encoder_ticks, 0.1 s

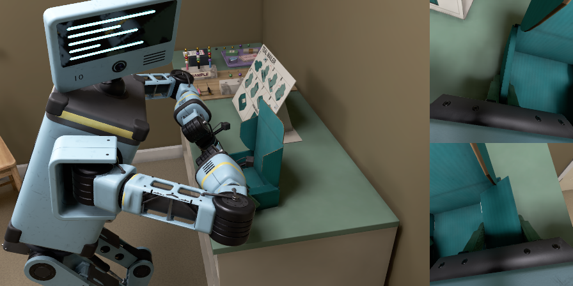R joints 109 30 -100 123 38 -82 95, 491 -71 46, 59 8 -81, 9 -99 -3, 64. L joints 100 39 -95 129 35 -91 97, 465 140 25, 56 5 -83, 8 -100 0, 9. Torso joints 386. Base. Camera 233 -1115 918, 12 84 -53, 98 -17 -5
3285,2391,912,3449,2481,1116,3129,64,3188,2488,966,3517,2443,1016,3155,9,386,0,0,2048

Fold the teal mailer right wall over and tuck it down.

3285,2359,917,3423,2514,1081,3128,61,3183,2507,953,3531,2407,1026,3154,7,386,0,0,2048
